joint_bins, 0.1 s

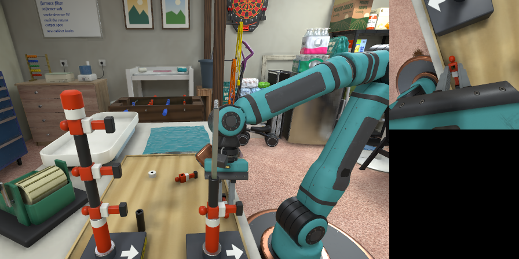R joints -4 -25 133 20 67 101, 403 93 35, 7 32 -95, 97 -23 0, 18. Camera 572 512 417, -19 -92 -35, -98 20 -1

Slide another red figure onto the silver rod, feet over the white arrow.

131 131 121 128 139 110 25
